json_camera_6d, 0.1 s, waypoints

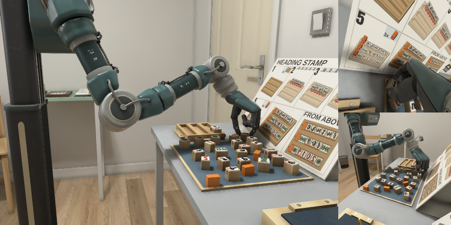R 240 63 836, -1 98 21, 97 6 -23, 11, tips 15 28 124, 15 65 125, 6 43 74, -10 40 66, -22 39 59. Base. Camera 263, 0 -98 -20
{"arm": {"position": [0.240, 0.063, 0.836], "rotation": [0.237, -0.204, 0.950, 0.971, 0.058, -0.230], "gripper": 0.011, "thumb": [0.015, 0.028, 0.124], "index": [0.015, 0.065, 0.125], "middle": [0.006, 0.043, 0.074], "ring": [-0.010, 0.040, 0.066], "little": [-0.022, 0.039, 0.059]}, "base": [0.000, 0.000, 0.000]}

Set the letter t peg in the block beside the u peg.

{"arm": {"position": [0.240, 0.055, 0.835], "rotation": [0.237, -0.204, 0.950, 0.971, 0.058, -0.230], "gripper": 0.000, "thumb": [0.017, 0.049, 0.117], "index": [0.018, 0.045, 0.118], "middle": [0.006, 0.043, 0.069], "ring": [-0.010, 0.040, 0.060], "little": [-0.021, 0.040, 0.055]}, "base": [0.000, 0.000, 0.000]}
